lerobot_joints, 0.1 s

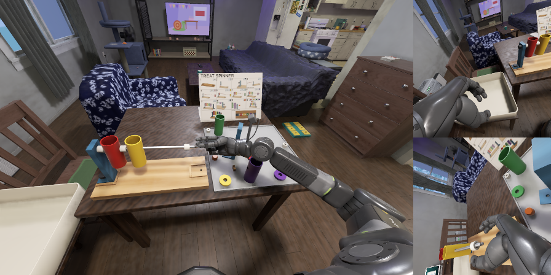R joints 22 57 -23 115 82 -31 95, 497 -167 188, 20 98 1, 82 -16 -55, 61, tips 15 9 124, 24 85 125, 7 85 125, -10 40 66, -22 39 59. L joints -8 64 63 102 92 -104 5, 311 524 275, 0 -35 -94, -100 -1 0, 26, tips 15 -26 124, 24 -67 126, 6 -67 126, -10 -41 66, -21 -39 60. Torso joints 234. Base. Head -21 37. Camera 119 -31 579, 69 -29 -67, -36 -93 4
{"right_j1.pos": 21.9, "right_j2.pos": 57.0, "right_j3.pos": -23.0, "right_j4.pos": 115.4, "right_j5.pos": 82.3, "right_j6.pos": -31.4, "right_j7.pos": 95.0, "right_grip.pos": 63, "right_thumb_x.pos": 15.0, "right_thumb_y.pos": 9.3, "right_thumb_z.pos": 124.4, "right_index_x.pos": 24.2, "right_index_y.pos": 85.2, "right_index_z.pos": 125.1, "right_middle_x.pos": 6.6, "right_middle_y.pos": 85.1, "right_middle_z.pos": 125.1, "right_ring_x.pos": -10.0, "right_ring_y.pos": 39.8, "right_ring_z.pos": 66.2, "right_little_x.pos": -21.6, "right_little_y.pos": 39.1, "right_little_z.pos": 59.2, "left_j1.pos": -7.5, "left_j2.pos": 63.5, "left_j3.pos": 63.2, "left_j4.pos": 102.1, "left_j5.pos": 91.8, "left_j6.pos": -104.1, "left_j7.pos": 4.6, "left_grip.pos": 27, "left_thumb_x.pos": 14.9, "left_thumb_y.pos": -26.4, "left_thumb_z.pos": 124.4, "left_index_x.pos": 23.9, "left_index_y.pos": -67.0, "left_index_z.pos": 125.6, "left_middle_x.pos": 6.0, "left_middle_y.pos": -67.4, "left_middle_z.pos": 125.6, "left_ring_x.pos": -10.1, "left_ring_y.pos": -40.6, "left_ring_z.pos": 66.4, "left_little_x.pos": -21.1, "left_little_y.pos": -38.8, "left_little_z.pos": 59.9, "t1.pos": 234.2, "forward.pos": 0.0, "left.pos": 0.0, "turn_left.pos": 0.0, "pan.pos": -21.4, "tilt.pos": 36.7}

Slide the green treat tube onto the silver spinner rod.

{"right_j1.pos": 29.2, "right_j2.pos": 63.0, "right_j3.pos": -21.4, "right_j4.pos": 113.7, "right_j5.pos": 89.4, "right_j6.pos": -41.3, "right_j7.pos": 88.8, "right_grip.pos": 71, "right_thumb_x.pos": 15.0, "right_thumb_y.pos": 5.5, "right_thumb_z.pos": 124.3, "right_index_x.pos": 24.1, "right_index_y.pos": 88.3, "right_index_z.pos": 125.0, "right_middle_x.pos": 6.5, "right_middle_y.pos": 88.5, "right_middle_z.pos": 125.0, "right_ring_x.pos": -10.0, "right_ring_y.pos": 39.9, "right_ring_z.pos": 66.0, "right_little_x.pos": -21.4, "right_little_y.pos": 39.0, "right_little_z.pos": 59.2, "left_j1.pos": -7.6, "left_j2.pos": 63.5, "left_j3.pos": 63.2, "left_j4.pos": 102.1, "left_j5.pos": 91.7, "left_j6.pos": -104.0, "left_j7.pos": 4.6, "left_grip.pos": 27, "left_thumb_x.pos": 15.1, "left_thumb_y.pos": -26.6, "left_thumb_z.pos": 124.6, "left_index_x.pos": 23.9, "left_index_y.pos": -66.8, "left_index_z.pos": 125.8, "left_middle_x.pos": 6.0, "left_middle_y.pos": -67.5, "left_middle_z.pos": 125.6, "left_ring_x.pos": -10.2, "left_ring_y.pos": -40.7, "left_ring_z.pos": 65.8, "left_little_x.pos": -20.8, "left_little_y.pos": -38.7, "left_little_z.pos": 59.9, "t1.pos": 234.3, "forward.pos": 0.0, "left.pos": 0.0, "turn_left.pos": 0.0, "pan.pos": -21.4, "tilt.pos": 36.7}
